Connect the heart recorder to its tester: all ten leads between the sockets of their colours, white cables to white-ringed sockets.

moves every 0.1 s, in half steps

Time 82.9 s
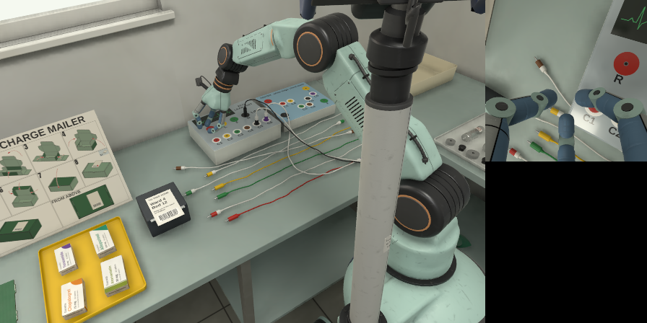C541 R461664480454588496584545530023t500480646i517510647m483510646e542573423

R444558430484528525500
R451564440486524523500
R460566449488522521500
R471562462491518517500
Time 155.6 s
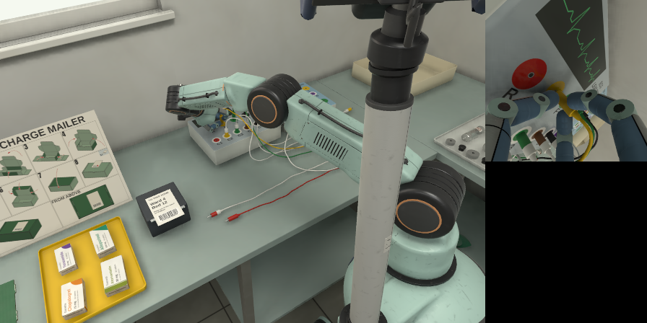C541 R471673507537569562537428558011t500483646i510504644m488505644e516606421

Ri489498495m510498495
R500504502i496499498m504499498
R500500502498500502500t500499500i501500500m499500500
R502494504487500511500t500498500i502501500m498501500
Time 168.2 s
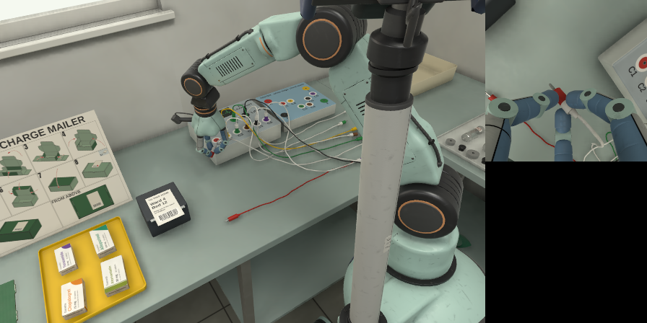C541 R471660450502598517558485580011t500482647i511502645m489502645e539561401

R489492589545482462500
R489502591545482460500
R491510591545484462500
R491524589541484465500
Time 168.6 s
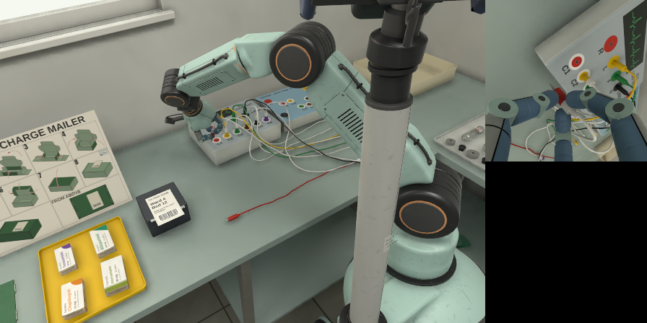C541 R469659470523584550539446574011t500482647i511502645m489502645e527573404

R492536577536486469500
R496544550525490480500
R500540522513496489500
R502524506504498496500
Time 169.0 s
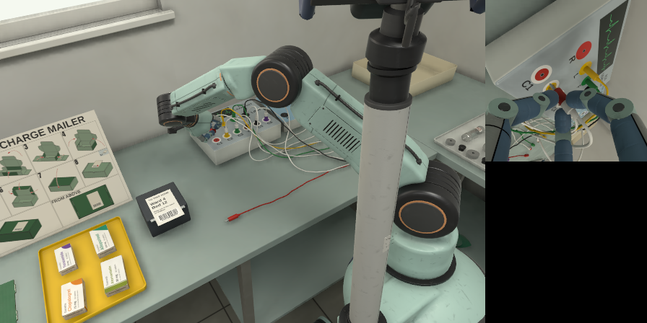C541 R468665482530570565525428565011t500482647i511502645m489502645e519584408

hold
R502504500
hold
hold
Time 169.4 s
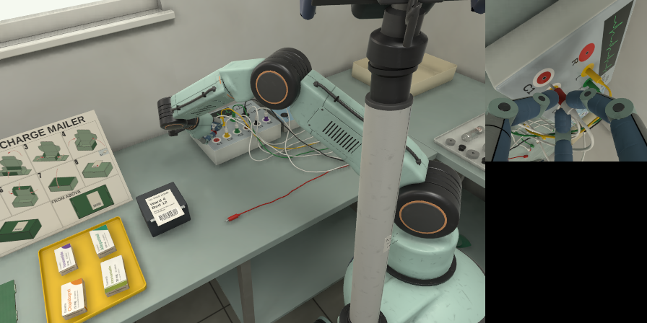C541 R468667483531569566524428565011t500482647i511502645m489502645e519585408

R500500500
R500504500502500500500
R502512500
R502516500
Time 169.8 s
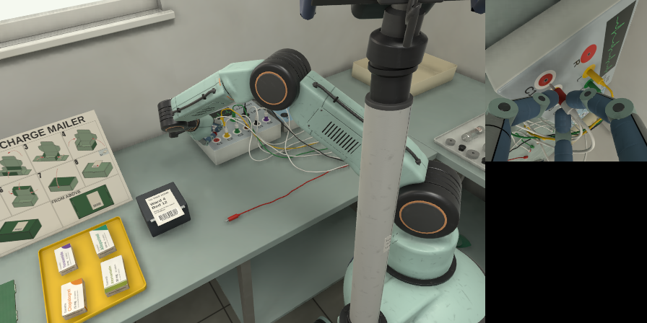C541 R468669483531568566524427564011t500482647i511502645m489502645e518585408

R502514500
R502510500
R500510500
hold
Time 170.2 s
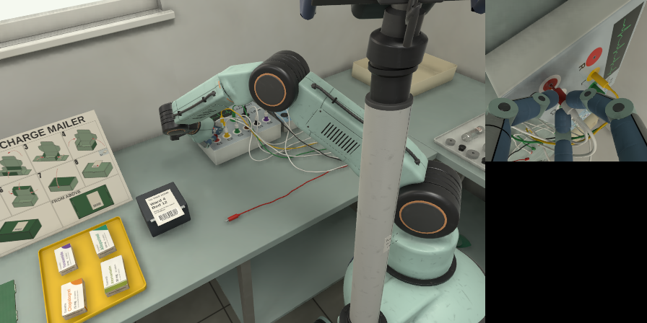C541 R468671483531568566524427564011t500482647i511502645m489502645e518586408

R500502500
hold
R500502500
hold
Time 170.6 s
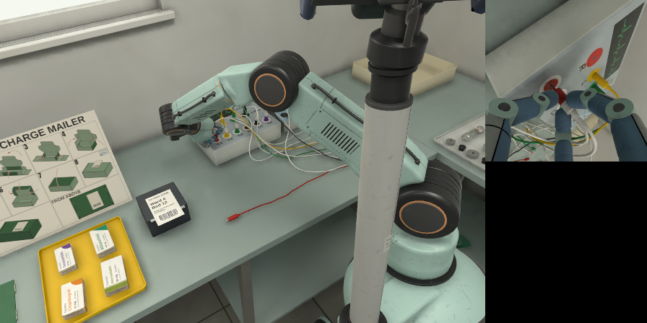C541 R468671483531568566524427564011t500482647i511502645m489503645e518586408

R500504500
R500508500
R500510498
R500512498
